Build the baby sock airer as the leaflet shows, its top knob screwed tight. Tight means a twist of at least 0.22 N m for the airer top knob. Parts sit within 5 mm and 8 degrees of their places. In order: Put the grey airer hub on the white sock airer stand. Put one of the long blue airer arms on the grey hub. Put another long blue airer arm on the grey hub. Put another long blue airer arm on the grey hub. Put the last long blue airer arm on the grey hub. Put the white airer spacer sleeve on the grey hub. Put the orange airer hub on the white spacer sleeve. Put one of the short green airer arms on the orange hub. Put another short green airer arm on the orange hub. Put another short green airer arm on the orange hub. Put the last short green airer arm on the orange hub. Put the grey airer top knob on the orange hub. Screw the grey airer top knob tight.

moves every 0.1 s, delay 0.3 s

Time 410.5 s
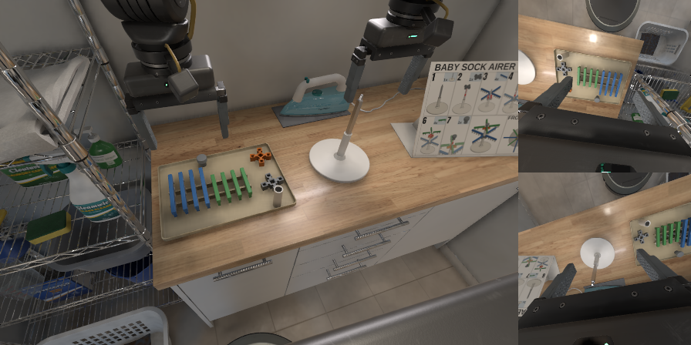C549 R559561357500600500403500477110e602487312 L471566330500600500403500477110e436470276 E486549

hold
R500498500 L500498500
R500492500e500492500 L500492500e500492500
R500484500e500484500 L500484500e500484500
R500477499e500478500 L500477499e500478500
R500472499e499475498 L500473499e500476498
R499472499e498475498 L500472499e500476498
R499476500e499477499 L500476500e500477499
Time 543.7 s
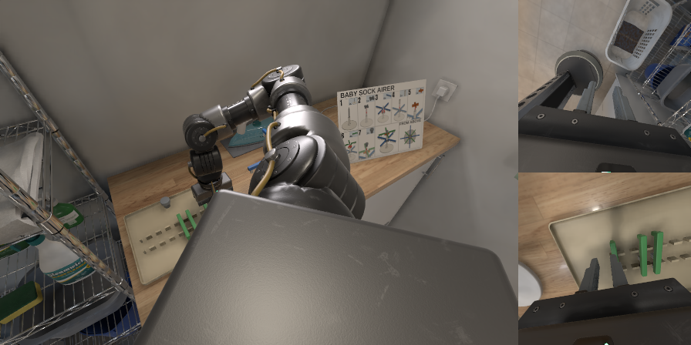C545 R464659365500600500415500448021e515568388 L409649210500600500431500573032e381555162 E426546

R499502500
hold
hold
hold
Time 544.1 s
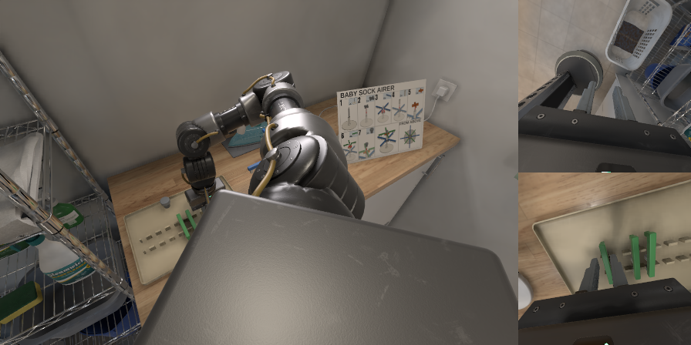C545 R462661364500600500414500448021e513570388 L408649210500600500432500573032e381555162 E426546

R500503500
R500508500
R501513500
R501516501
R500514500
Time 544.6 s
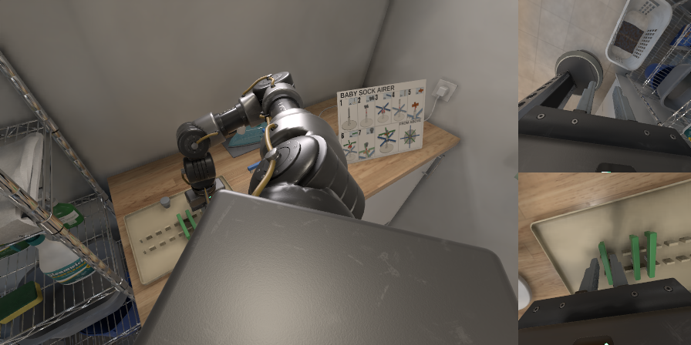C545 R462662364500600500415500448021e513570388 L408649210500600500432500573032e381555162 E426546

R500509500
R500504499
R500501500
hold
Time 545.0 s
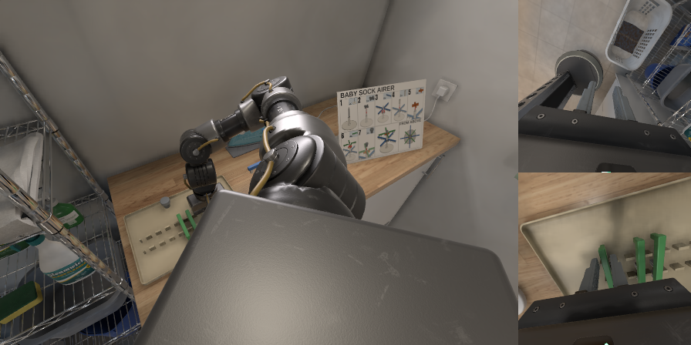C545 R462668364500600500414500448021e512573387 L409649210500600500431500573032e381556162 E426546

R500500500499500499479
hold
R500500500500500500500
hold
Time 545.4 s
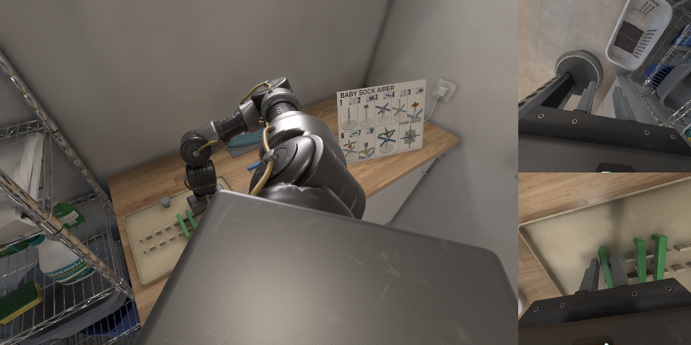C545 R462668364500600500415500448021e512573387 L408649210500600500431500573032e381556162 E426546

hold
hold
hold
hold
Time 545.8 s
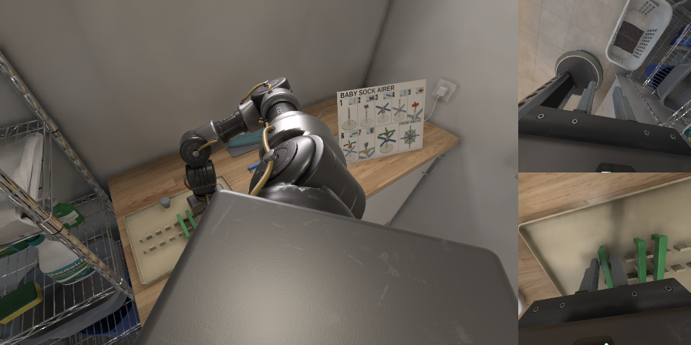C545 R462669364500600500415500448012e512573387 L408649210500600500432500573032e381556162 E426546

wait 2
R500493500
R500485500500499500500
R504477502500497500500
R510471505500492500500
